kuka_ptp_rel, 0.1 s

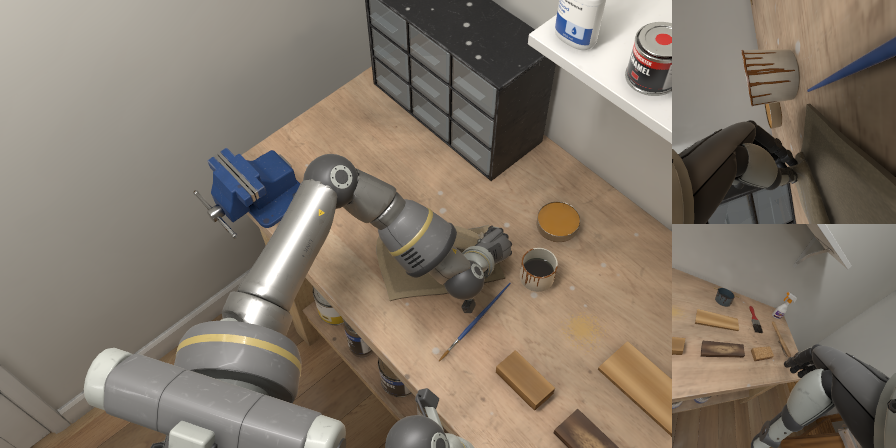R joints 132 22 -75 110 -99 103 -95, 534 19 339, 0 0 -100, 100 0 0, 81, tips 13 -10 103, 18 89 104, 3 90 105, -11 90 102, -24 88 86. L joints -37 110 19 104 29 -74 61, 533 583 33, -28 72 -63, -93 -36 0, 0, tips 12 -32 106, 20 -44 106, 5 -44 105, -9 -36 47, -18 -35 43. Torso joints 201. Camera 476 -273 1444, -15 53 -84, 99 11 -11

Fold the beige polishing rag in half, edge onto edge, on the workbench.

R: PTP_REL {A1 0.08, A2 -0.04, A3 0.05, A4 0.07, A5 0.06, A6 0.07, A7 0.10}
L: PTP_REL {A1 0.23, A2 -0.21, A3 -0.08, A4 0.14, A5 -0.11, A6 -0.07, A7 -0.10}
